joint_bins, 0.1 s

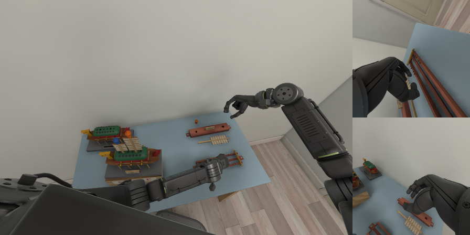R joints 47 34 -42 85 84 -69 0, 546 -93 328, -32 38 -87, 77 64 0, 22, tips 13 22 104, 20 57 106, 5 57 105, -8 33 56, -18 33 50. L joints 15 -4 -57 70 -17 -42 -4, 439 -110 65, 44 22 -87, -46 89 -1, 9, tips 15 -24 91, 15 -55 92, 5 -36 62, -8 -34 55, -18 -33 50. Torso joints 926. Base. Head 15 52. Camera 120 28 789, 60 15 -79, 25 -97 1

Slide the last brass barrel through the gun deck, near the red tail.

128 128 128 130 127 128 130 69 128 128 128 128 128 128 128 128 128 128 128 128 128 128 128 127 129 128 131 128 127 128 30 128 128 128 128 128 128 128 128 128 128 128 128 128 128 128 128 137 111 128 128 128
